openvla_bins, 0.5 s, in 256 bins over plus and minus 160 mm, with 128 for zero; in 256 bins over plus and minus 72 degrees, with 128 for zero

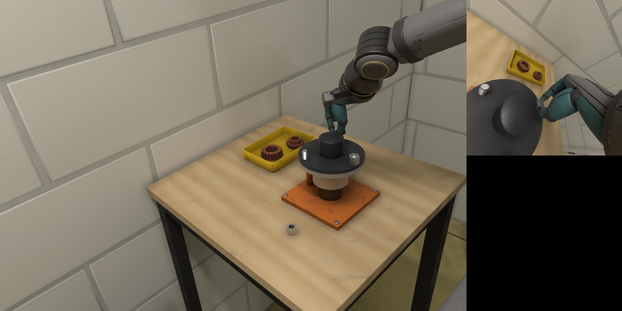R 207 -45 764, 11 85 51, -21 -48 85, 4, tips 12 28 104, 13 52 106, 6 38 53. Base. Camera 504, -12 -85 -51

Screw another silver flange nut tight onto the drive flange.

128 128 128 124 99 110 25 125 112 133 125 145 133 128 128 128 128 128 128
